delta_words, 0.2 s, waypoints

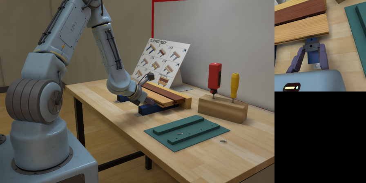R 56 369 1000, 67 59 44, 54 0 -84, 43. Base. Camera 431, 0 31 95, 100 0 0

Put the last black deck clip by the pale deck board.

R right 4 down 3 away 8 close 9 B500500500
